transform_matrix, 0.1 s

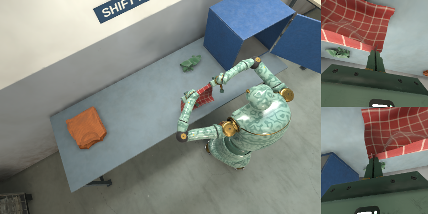R 481 77 229, 41 1 -91, -2 100 0, 2. L 480 336 232, 42 0 -91, -2 100 -1, 2. Base. Camera -42 685 1547, 39 -9 -92, -47 -88 -11
right matrix: -0.911 -0.018 0.412 0.481 -0.015 1.000 0.010 0.077 -0.412 0.003 -0.911 0.229; gripper: 0.002
left matrix: -0.906 -0.024 0.423 0.480 -0.026 1.000 0.001 0.336 -0.423 -0.010 -0.906 0.232; gripper: 0.002
base: 0.000 0.000 0.000

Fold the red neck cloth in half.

right matrix: -0.905 -0.019 0.424 0.498 -0.017 1.000 0.010 0.077 -0.424 0.002 -0.905 0.211; gripper: 0.000
left matrix: -0.899 -0.024 0.437 0.497 -0.027 1.000 0.001 0.336 -0.437 -0.011 -0.900 0.214; gripper: 0.000
